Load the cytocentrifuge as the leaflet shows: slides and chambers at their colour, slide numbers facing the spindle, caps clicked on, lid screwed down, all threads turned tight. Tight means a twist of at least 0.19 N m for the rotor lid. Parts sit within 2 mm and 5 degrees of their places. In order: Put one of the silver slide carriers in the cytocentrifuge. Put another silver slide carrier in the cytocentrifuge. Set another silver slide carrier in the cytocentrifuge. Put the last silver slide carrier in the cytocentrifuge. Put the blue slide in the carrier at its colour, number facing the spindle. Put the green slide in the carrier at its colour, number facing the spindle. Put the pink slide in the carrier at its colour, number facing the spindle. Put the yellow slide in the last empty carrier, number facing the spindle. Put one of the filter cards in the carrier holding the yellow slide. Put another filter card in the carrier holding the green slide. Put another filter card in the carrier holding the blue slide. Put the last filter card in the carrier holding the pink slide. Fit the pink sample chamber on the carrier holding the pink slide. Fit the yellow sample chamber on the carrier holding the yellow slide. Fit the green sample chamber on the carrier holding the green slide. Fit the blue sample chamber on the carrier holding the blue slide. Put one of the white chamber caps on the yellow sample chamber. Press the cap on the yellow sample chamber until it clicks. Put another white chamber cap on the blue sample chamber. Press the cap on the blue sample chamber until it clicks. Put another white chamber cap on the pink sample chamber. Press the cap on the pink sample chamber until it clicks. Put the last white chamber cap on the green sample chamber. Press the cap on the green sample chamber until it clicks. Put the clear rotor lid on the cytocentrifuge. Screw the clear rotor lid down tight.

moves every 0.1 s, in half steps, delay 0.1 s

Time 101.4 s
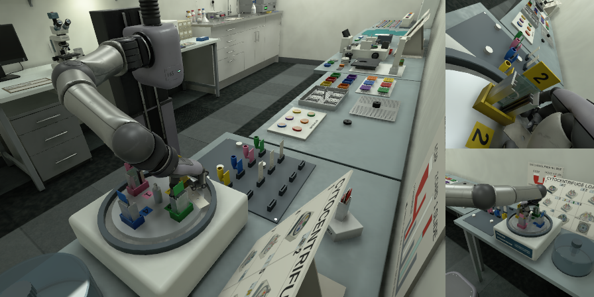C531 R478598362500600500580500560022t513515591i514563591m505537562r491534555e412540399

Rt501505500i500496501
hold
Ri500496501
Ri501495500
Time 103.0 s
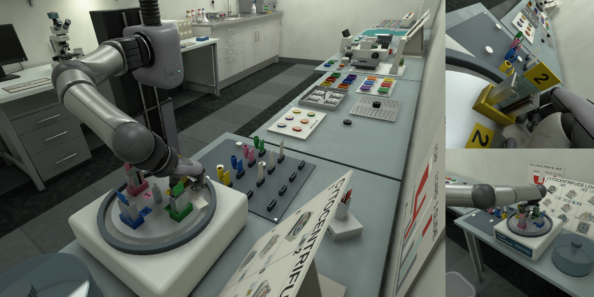C531 R478598362500600500580499560013t514517591i515551591m505537562r491534555e412540399

Rt500503499m500500497
hold
Rm500500497r500500498
hold
R501500502m500500497r500500498
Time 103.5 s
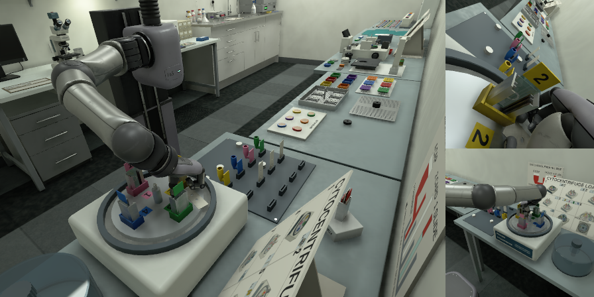C531 R477598362500600500580500560012t514519591i515552592m505537557r491534551e412540399

R501492502
R501484502r500501498
R499478503
R499466503
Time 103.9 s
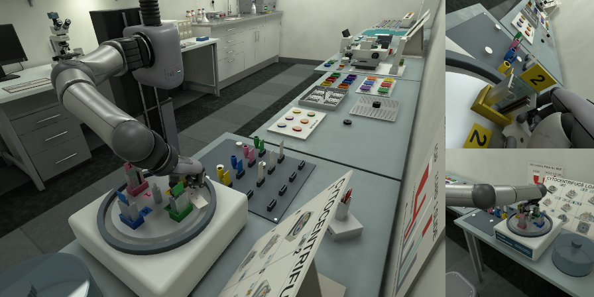C531 R478596362500600501580500560012t514519591i515552592m505537554r491534549e411540399

R499450503
R499428504497494503500
R498408507488484509500
R497406510480472516500
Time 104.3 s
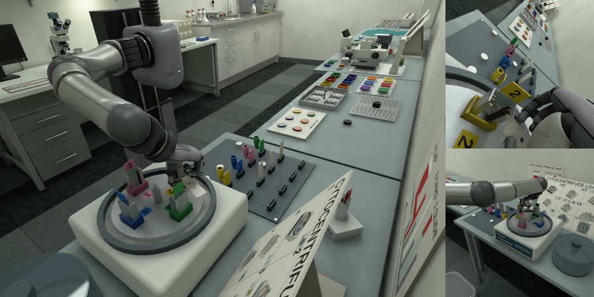C531 R477587362499600499579501562012t514519591i515552592m505537554r491535549e410537399

R497420510475460524500
R498440511472452529500
R496456512472450534500
R496464512473450537500e544476503
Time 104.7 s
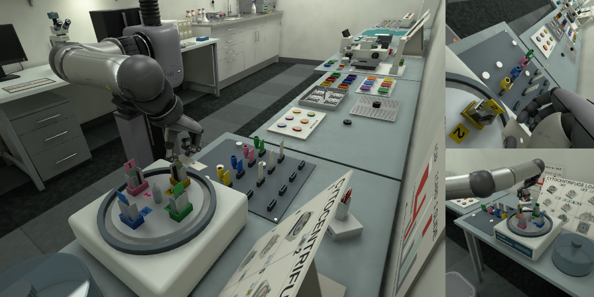C531 R476574363488598483560521577012t514519591i515552592m505537554r491535549e414530399

R494466513475452541500
R496468512477452542500
R497470514478454546500
R497472514479454548500e550464514
